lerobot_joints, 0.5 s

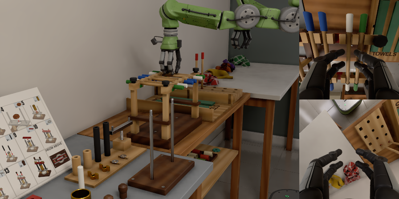R joints 21 -7 81 39 120 150 42, 504 -347 1038, 1 3 -100, 56 83 3, 33, tips 18 -25 147, 18 25 147, -18 24 146, -18 -25 147. L joints 22 26 58 18 136 126 -156, 597 402 1013, 1 -1 -100, 1 -100 1, 21, tips 18 18 146, 18 -18 147, -18 -18 147, -18 22 147. Torso joints 789. Base. Camera -85 1771 1301, 48 -84 -26, -87 -49 -2
{"right_j1.pos": 20.8, "right_j2.pos": -6.6, "right_j3.pos": 81.4, "right_j4.pos": 39.2, "right_j5.pos": 120.1, "right_j6.pos": 150.4, "right_j7.pos": 42.1, "right_grip.pos": 26, "right_thumb_x.pos": 18.1, "right_thumb_y.pos": -24.6, "right_thumb_z.pos": 146.5, "right_index_x.pos": 18.4, "right_index_y.pos": 24.7, "right_index_z.pos": 146.8, "right_middle_x.pos": -18.4, "right_middle_y.pos": 24.2, "right_middle_z.pos": 146.5, "right_ring_x.pos": -18.4, "right_ring_y.pos": -24.6, "right_ring_z.pos": 146.9, "left_j1.pos": 21.9, "left_j2.pos": 25.8, "left_j3.pos": 57.5, "left_j4.pos": 18.2, "left_j5.pos": 136.0, "left_j6.pos": 126.1, "left_j7.pos": -155.7, "left_grip.pos": 17, "left_thumb_x.pos": 18.1, "left_thumb_y.pos": 18.5, "left_thumb_z.pos": 146.5, "left_index_x.pos": 18.4, "left_index_y.pos": -18.5, "left_index_z.pos": 146.7, "left_middle_x.pos": -18.4, "left_middle_y.pos": -18.2, "left_middle_z.pos": 146.9, "left_ring_x.pos": -18.4, "left_ring_y.pos": 22.0, "left_ring_z.pos": 147.3, "t1.pos": 789.4, "forward.pos": 0.0, "left.pos": 0.0, "turn_left.pos": 0.0}

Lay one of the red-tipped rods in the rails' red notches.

{"right_j1.pos": 20.9, "right_j2.pos": -6.7, "right_j3.pos": 81.4, "right_j4.pos": 39.2, "right_j5.pos": 120.1, "right_j6.pos": 150.5, "right_j7.pos": 42.0, "right_grip.pos": 26, "right_thumb_x.pos": 18.1, "right_thumb_y.pos": -25.2, "right_thumb_z.pos": 146.5, "right_index_x.pos": 18.4, "right_index_y.pos": 24.9, "right_index_z.pos": 146.6, "right_middle_x.pos": -18.4, "right_middle_y.pos": 23.4, "right_middle_z.pos": 147.0, "right_ring_x.pos": -18.4, "right_ring_y.pos": -24.1, "right_ring_z.pos": 146.6, "left_j1.pos": 19.3, "left_j2.pos": 11.7, "left_j3.pos": 70.2, "left_j4.pos": 29.6, "left_j5.pos": 141.2, "left_j6.pos": 130.7, "left_j7.pos": -148.6, "left_grip.pos": 17, "left_thumb_x.pos": 18.9, "left_thumb_y.pos": 17.9, "left_thumb_z.pos": 146.4, "left_index_x.pos": 18.4, "left_index_y.pos": -18.0, "left_index_z.pos": 146.6, "left_middle_x.pos": -18.4, "left_middle_y.pos": -18.3, "left_middle_z.pos": 146.8, "left_ring_x.pos": -18.4, "left_ring_y.pos": 18.4, "left_ring_z.pos": 146.5, "t1.pos": 789.4, "forward.pos": -0.1, "left.pos": 0.0, "turn_left.pos": 0.0}
